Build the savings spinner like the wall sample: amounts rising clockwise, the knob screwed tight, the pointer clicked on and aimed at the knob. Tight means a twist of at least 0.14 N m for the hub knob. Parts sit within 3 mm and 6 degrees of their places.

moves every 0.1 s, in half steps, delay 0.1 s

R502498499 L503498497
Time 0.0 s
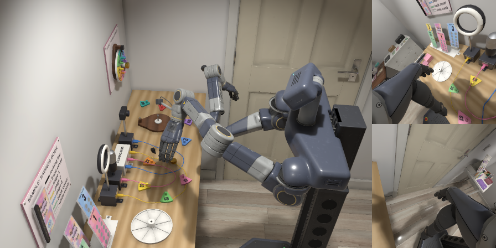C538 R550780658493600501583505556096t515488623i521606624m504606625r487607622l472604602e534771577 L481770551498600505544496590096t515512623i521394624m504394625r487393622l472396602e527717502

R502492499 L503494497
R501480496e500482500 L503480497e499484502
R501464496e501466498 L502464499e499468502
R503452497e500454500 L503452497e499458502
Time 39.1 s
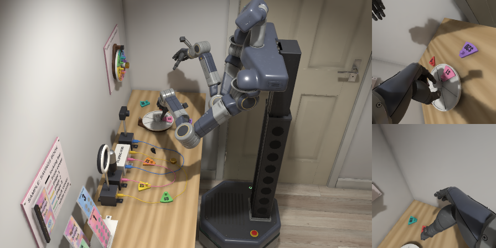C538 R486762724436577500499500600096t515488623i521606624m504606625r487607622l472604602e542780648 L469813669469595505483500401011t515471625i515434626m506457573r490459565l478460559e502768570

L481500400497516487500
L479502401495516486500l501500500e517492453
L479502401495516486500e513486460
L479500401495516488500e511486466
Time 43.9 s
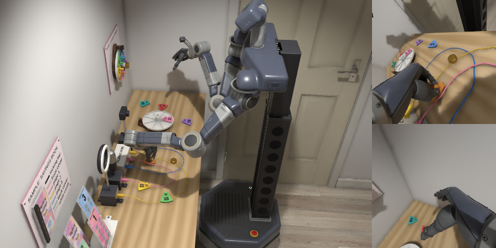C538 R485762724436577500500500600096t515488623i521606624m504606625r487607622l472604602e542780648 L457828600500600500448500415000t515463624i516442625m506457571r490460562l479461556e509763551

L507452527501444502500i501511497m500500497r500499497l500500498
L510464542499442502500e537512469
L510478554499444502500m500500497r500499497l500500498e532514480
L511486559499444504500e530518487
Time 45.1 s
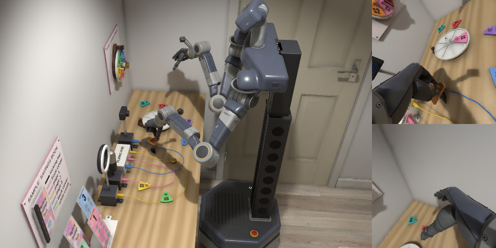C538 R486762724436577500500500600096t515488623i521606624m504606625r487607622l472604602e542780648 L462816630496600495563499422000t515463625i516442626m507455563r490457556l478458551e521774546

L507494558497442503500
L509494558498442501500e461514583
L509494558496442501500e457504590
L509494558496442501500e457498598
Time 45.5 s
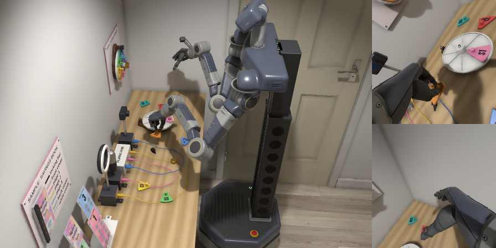C538 R486762724436577500500500600096t515488623i521606624m504606625r487607622l472604602e542780648 L464815643498600492589498455000t515463625i516442626m507455563r490457556l478458551e515779562

L511494559498442501500e463492602
L509494560498442501500e470486606
L509494560498442499500e477480610
L511494559498444499500e485476612
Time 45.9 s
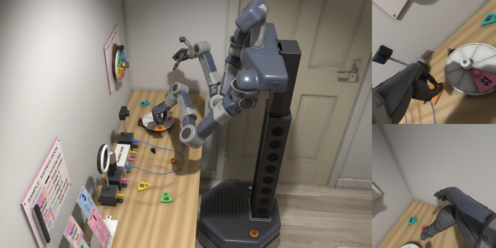C538 R486762724436577500500500600096t515488623i521606624m504606625r487607622l472604602e542780648 L466814656502599489600498497000t515463625i516442626m507455563r490457556l478458551e507778584

L511496559496444499500e493472610
L509502558496444499500e502468610
L509516550498448499500e511472598
L508528539500456500500
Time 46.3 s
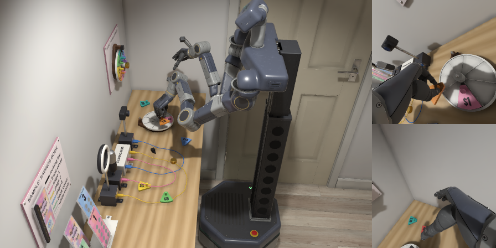C538 R486762724436577500500500600096t515488623i521606624m504606625r487607622l472604602e542780648 L468814668508599489592498540000t515463625i516442626m507455563r490457556l478458551e506772609

L505530520500474500500
L503526505
L501514496
hold
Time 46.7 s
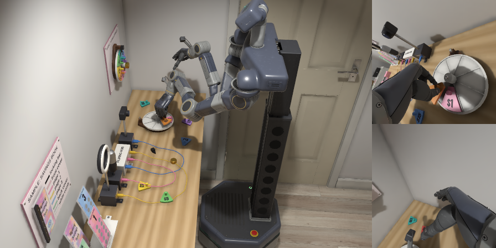C538 R486762724436577500500500600096t515488623i521606624m504606625r487607622l472604602e541780648 L469820674510599490581498558000t515463625i516442626m507455563r490457556l478458551e509769620

L501498498500500500500
hold
hold
hold
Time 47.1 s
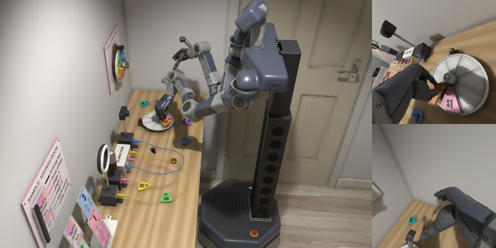C538 R486762724436577500500500600096t515488623i521606624m504606625r487607622l472604602e541780648 L469820674510599490581498558000t515463625i516442626m507455563r490457556l478458551e509770620

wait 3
L501498496
hold
L503500497
hold
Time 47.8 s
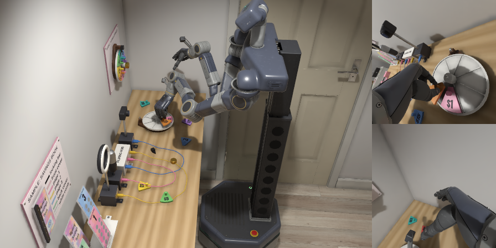C538 R486762724436577500500500600096t515488623i521606624m504606625r487607622l472604602e541780648 L469820673510599490581498558000t515463625i516442626m507455563r490457556l478458551e509770619

hold
L502504499501494504500
L505510497502490507500
L505514497
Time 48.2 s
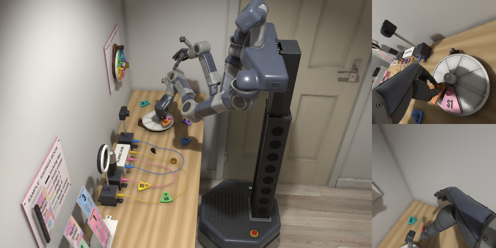C538 R486762724436577500500500600096t515488623i521606624m504606625r487607622l472604602e541780648 L469821673509599490580499559000t515463625i516442626m507455563r490457556l478458551e509770619

L502514499501498502500
L499508502503500505500
L499502504506500508500
L500502500510500509500
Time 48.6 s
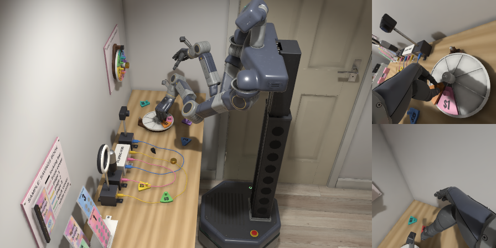C538 R486762724436577500500500600096t515488623i521606624m504606625r487607622l472604602e541780648 L469824674506600492579500562000t515463625i516442626m507455563r490457556l478458551e511772619

L503502497510500509500
L503502495507500506500
hold
L502500499
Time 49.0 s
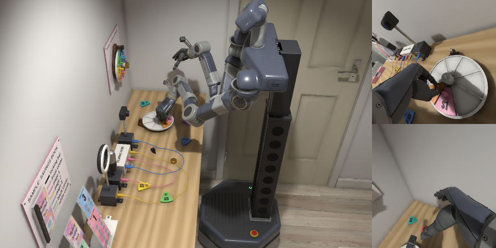C538 R486762724436577500499500600096t515488623i521606624m504606625r487607622l472604602e541780648 L469824674500600498579501562000t515463625i516442626m507455563r490457556l478458551e511774616

L502500499500502500500
L502500499
hold
hold
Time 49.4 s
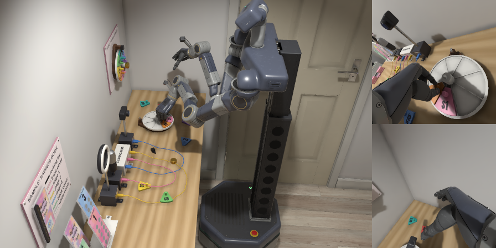C538 R486762724436577500500500600096t515488623i521606624m504606625r487607622l472604602e541780648 L469824674500600499579501561000t515463625i516442626m507455563r490457556l478458551e511775615

Lt501495498i501506498
L502498499500498500500t499500500i500501500
Lt500501500i500498500
Lt500502500i499497500
Lt500503500i499496500
Lt500505500i499495500m500500502r500501502l500501501
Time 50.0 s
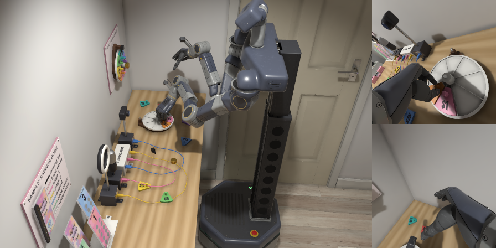C538 R486762724436577500500500600096t515488623i521606624m504606625r487607622l472604602e541780648 L469824674500600499579501562003t515466625i516440626m507455563r490457556l478458551e511775615

Li500498500m500503504r500503503l501503503
Lt501502499m500501507r500502506l501502505
Lm500500504r500501504l501501503
R493492504503500505500 L502492501t501502500i500498500m500500503r500500503l500500502
